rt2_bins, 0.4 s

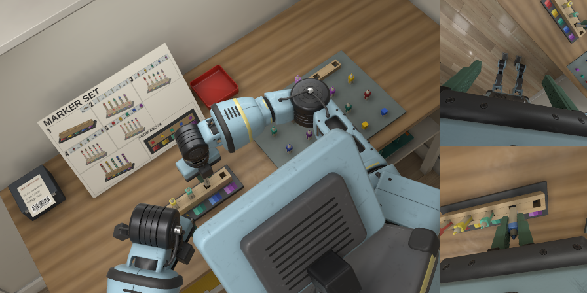R 567 -237 111, 1 -1 -100, -49 -87 0, 14. L 423 54 423, 0 0 -100, 0 -100 0, 110. Base. Camera 92 228 1481, 30 -36 -88, -89 -43 -13

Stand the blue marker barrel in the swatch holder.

0 128 129 123 128 128 128 254 128 128 128 128 128 128 0 128 128 128
